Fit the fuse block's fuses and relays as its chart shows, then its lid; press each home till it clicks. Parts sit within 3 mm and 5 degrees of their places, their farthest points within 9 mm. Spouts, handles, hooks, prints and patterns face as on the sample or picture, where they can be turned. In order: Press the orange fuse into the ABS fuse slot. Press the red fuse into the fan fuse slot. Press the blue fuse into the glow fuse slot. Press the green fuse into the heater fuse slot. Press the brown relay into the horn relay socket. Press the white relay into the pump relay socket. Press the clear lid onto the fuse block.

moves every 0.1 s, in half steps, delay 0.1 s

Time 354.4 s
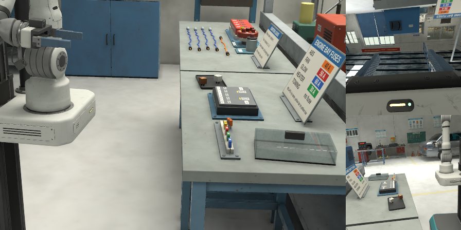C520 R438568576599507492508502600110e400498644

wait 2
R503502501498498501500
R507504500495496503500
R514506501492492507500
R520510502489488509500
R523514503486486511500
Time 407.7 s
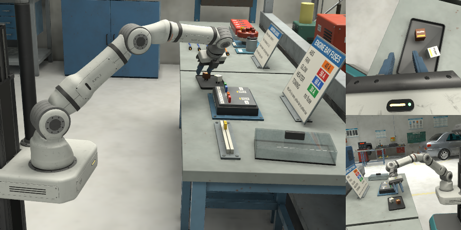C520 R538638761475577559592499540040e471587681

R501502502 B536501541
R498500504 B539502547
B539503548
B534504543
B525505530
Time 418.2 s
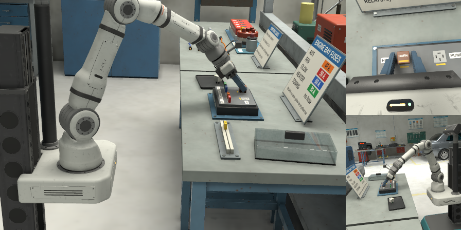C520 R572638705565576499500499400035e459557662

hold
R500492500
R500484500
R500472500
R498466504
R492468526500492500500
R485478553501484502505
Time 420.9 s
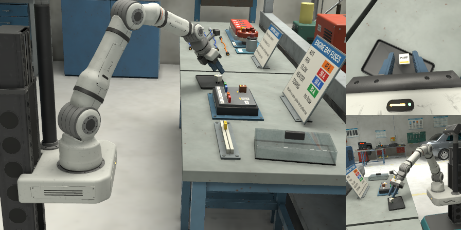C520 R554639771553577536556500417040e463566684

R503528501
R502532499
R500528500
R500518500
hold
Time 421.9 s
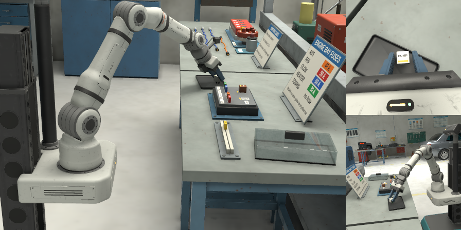C520 R555647771553576538558500418031e464568685

hold
hold
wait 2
R499492498
R499480498
R500458496500506500500
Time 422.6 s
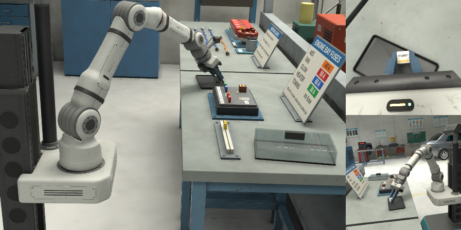C520 R555645771553576538558500418025e464567685

R503440489498510501500
R505424474500514500500
R512422453500518500500
R516438430500518500500
R519462411500518500500
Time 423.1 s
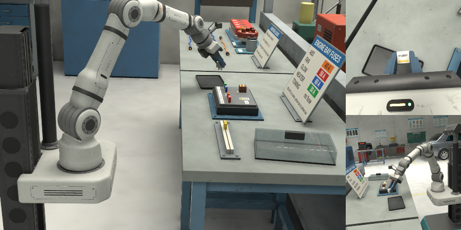C520 R557627761557576530546500411025e459562678

R520482402500518500500
R521494399500518500500
R520500397500518500500
R520500397498518501500
R520500397498518501500
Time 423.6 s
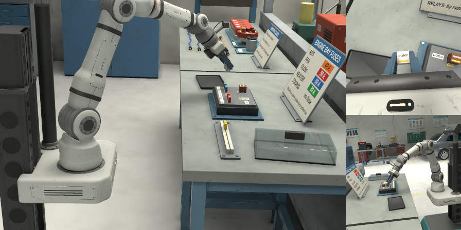C520 R562625734561576521531501405025e455557666

R520500397500518500500
R520500397500520500500
R520500397497520499500
R521500399497518499500
R521500399500518500500
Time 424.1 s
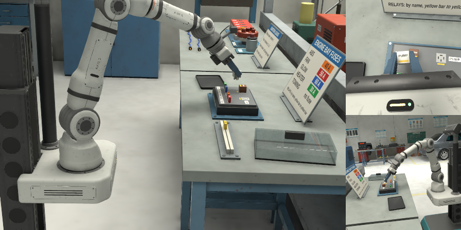C520 R568625706564576509514500401025e451554657

R519504400500518500500
R519510407500518500500
R513522429500514500500
R509532453500510500500
R503532475
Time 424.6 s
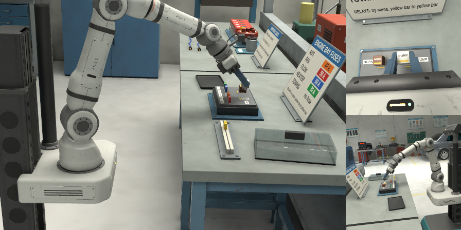C520 R572630684564577501501501400025e451553653

R502522492
R499512498
R500504500
R500500500
hold
hold
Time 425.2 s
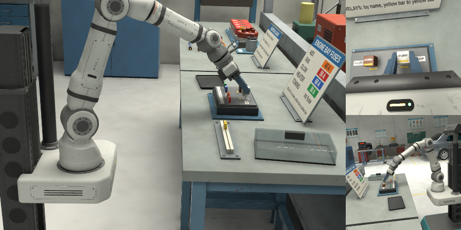C520 R572633683564576501500501400025e452554653

R500506500498502501500
R501514502
R501514502
R500510500499500498500
R500508500
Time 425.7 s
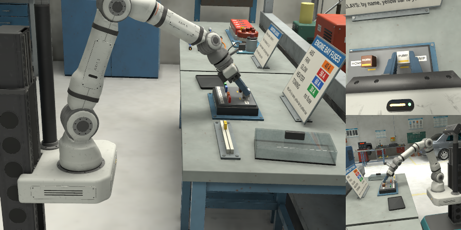C520 R572636683564576499499500400025e454554653

R500510500
hold
hold
R500506500
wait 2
R500514500500500504500
R500522500
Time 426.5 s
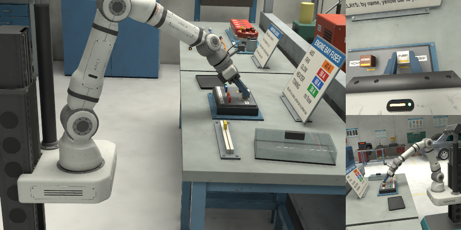C520 R572636684565576499499500400025e454554654

R500528500499500505500
R500534500
R500540500
R500544500500500507500
R500548500
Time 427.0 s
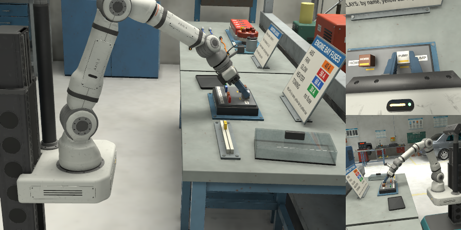C520 R572637684566576500500500400025e455554654

R502550499
hold
R500540500
R500530500
R500518500499502505500
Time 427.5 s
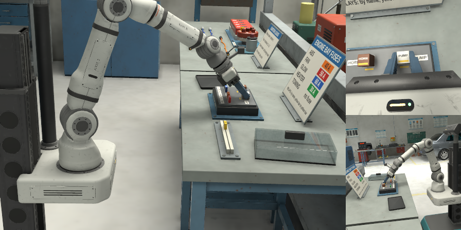C520 R572638684565576500500500400025e455555654

R500508500
R500498500499500503500
R500496500500500500500
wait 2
R500496500500500500510
hold
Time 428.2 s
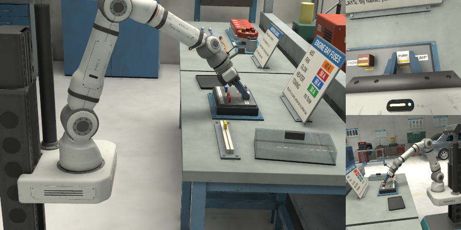C520 R572638684565576500499500400025e454554654

hold
hold
hold
hold
R500494500
R500484500
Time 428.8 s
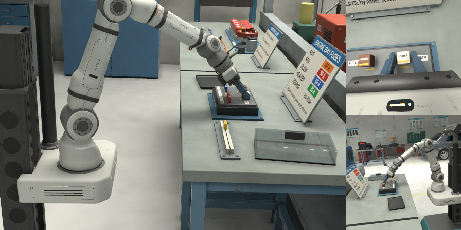C520 R572637684565576500499500400035e454554654

R500472500
R500464496
R507464473500502500500
R515472447500502500494
R521484419498504501500
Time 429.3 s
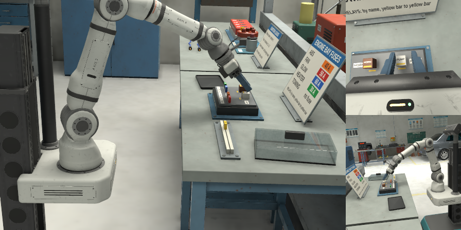C520 R574629678565576499499500400033e452553651

R525492406
R526498400500504500500
R527502397500504500500
R527502397500504500500
R527502397500504500500
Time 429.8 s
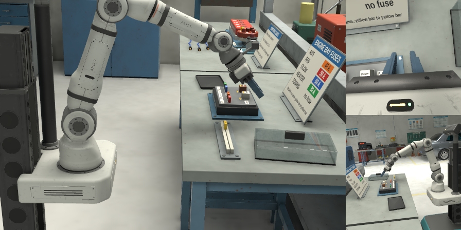C520 R581628651564577497495500400029e455554645

R525500398500506500500
R526500400
R526502400498504501500
R527502397498504501500
R527500397499504498500
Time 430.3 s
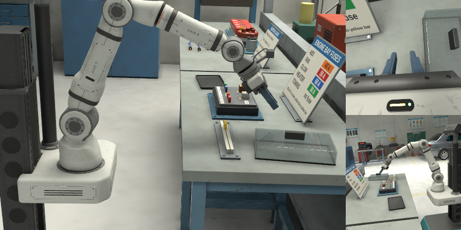C520 R588629623563577495492500400029e462556638

R527500397499504498500
R526502400500506500500
R525502406
R520504420500504500500
R517506439
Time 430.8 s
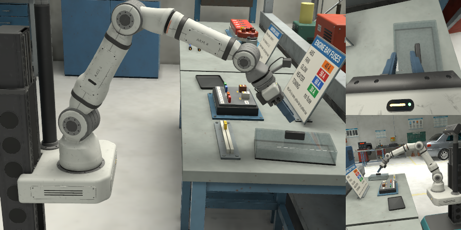C520 R595630598563577492488500401029e470561629

R511508461
R506508475
R503506489
R501502497
hold
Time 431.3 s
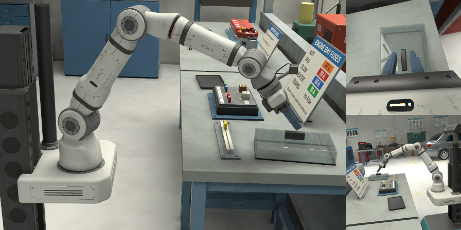C520 R596631591563577492487500401029e473563626

hold
R498510501499502498500
R498522501
R498528501
R500528500
R500524500
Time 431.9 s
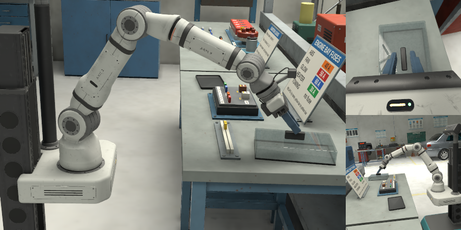C520 R596636592564577491487500401029e474564626

R500518500
hold
hold
R498500501500500500471
hold
hold
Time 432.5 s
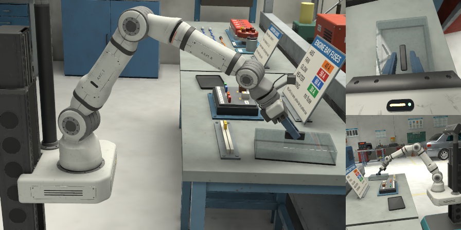C520 R596639592564577491487500401029e474564626

hold
hold
hold
hold
hold
R499492498
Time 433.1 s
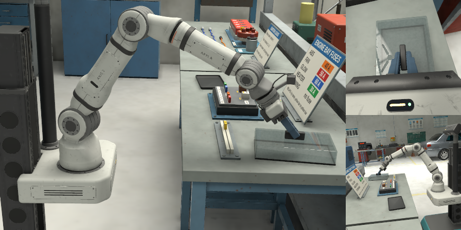C520 R596639592564577491487500401013e474564626

R500480500500498500500
R499460503500490500500
R498444508500480500500
R495428522499472498500
R489422537499466498500
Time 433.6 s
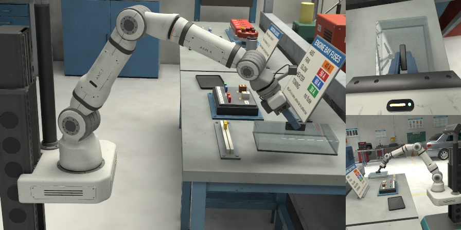C520 R596628594564577500500500400013e472563626

R483434557500464500500
R480454571500464500500
R476472584500462500500
R473488586502462499500
R472496589502464499500
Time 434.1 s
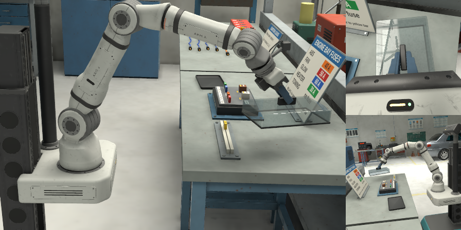C520 R590617613560577522534500406013e466559629

R472498589500464500500
R472498589500464500500
R471500588500464500500
R469500589500464500500
R469498589500464500500
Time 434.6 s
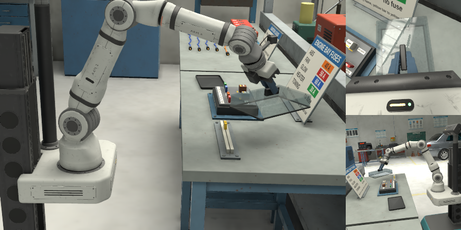C520 R582617638550577540564499423013e463557634

R471498588500464500500
R470498586500462500500
R470498586502462499500
R470498586502464499500
R470500586500464500500
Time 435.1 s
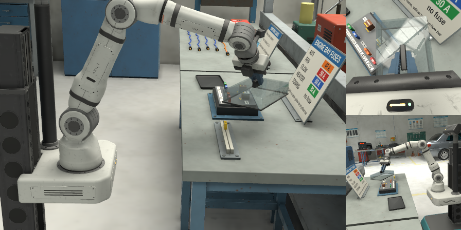C520 R575617661533577555586499449013e463557639

R469498584500464500500
R469498584500464500500
R469498584500464500500
R469500584500464500500
R470504579500464500500
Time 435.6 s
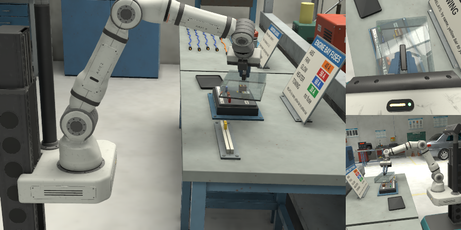C520 R566618685512577563598499481013e466558644

R474516565503470501500
R482526548503478501500
R490526527500488500500
R495522510
R497510502
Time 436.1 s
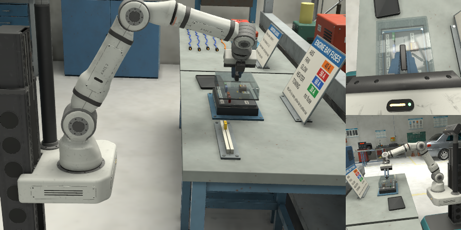C520 R562624696501577564600500499013e470560648

hold
hold
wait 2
R501506497
R500514496503498501500
R500514496
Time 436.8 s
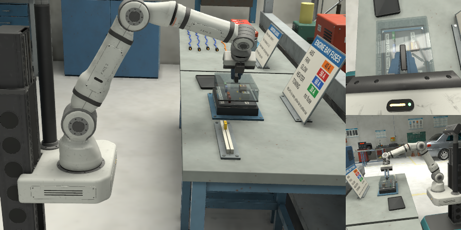C520 R562625696501577564600500499013e471560648

R501510497
R500510500
R500512500
hold
hold
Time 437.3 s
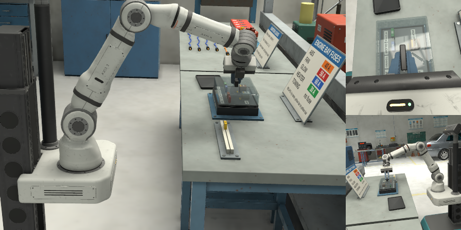C520 R562629696500576565600500500013e472561648

hold
hold
R500506500
R500514500498500501500
R500520500
R502526499
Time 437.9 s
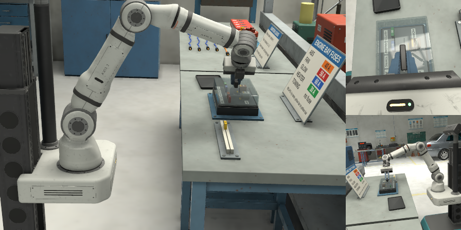C520 R562629696500576565600500500013e472561648

R502534499
R502538499
R501542497
R501544497
hold
R502542499
R501532497
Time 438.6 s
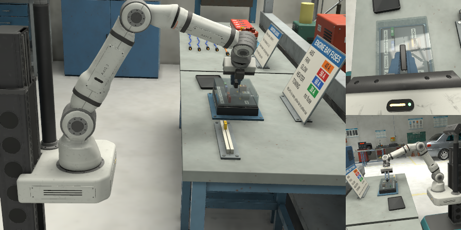C520 R562629696500576565600500500013e473561648

R501518497
R501506497
R501498497500500500500
R501496497
hold
